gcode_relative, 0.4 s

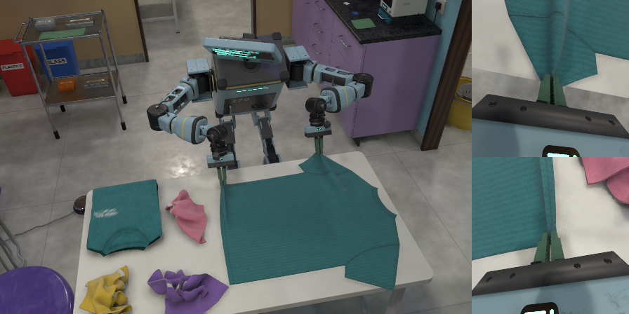R 653 -223 831, 47 -1 -88, -2 -100 1, 5. L 552 231 835, 47 0 -88, -1 -100 0, 4. Base. Camera 2050 -341 2172, -75 10 -65, 17 98 -5

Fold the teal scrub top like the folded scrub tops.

T1 G91 G1 X-33.1 Y1.0 Z8.4 A0.3 B3.3 C0.0 S7.0
T2 G91 G1 X-29.4 Y0.1 Z17.3 A0.2 B3.3 C0.0 S0.2
